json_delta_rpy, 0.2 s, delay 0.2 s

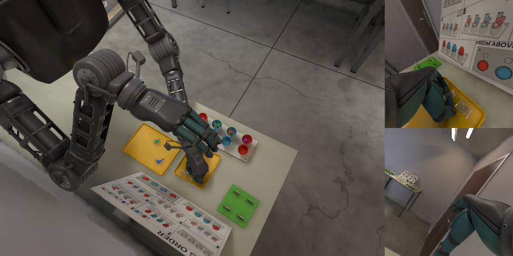R 587 -119 521, 50 1 -87, 87 0 50, 96, tips 15 -12 123, 21 106 124, 4 106 125, -13 107 122. L 524 -87 0, -9 -23 -97, -94 34 0, 5, tips 18 -31 106, 18 -59 108, 7 -44 67, -10 -41 60. Base. Camera 729 -289 995, -29 35 -89, 85 53 -7

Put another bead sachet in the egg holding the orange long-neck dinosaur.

{"left": {"position": {"x": 1.1, "y": 4.6, "z": 16.8}, "rotation": {"roll": -1.3, "pitch": 0.9, "yaw": 0.5}, "grip": 0.03}}
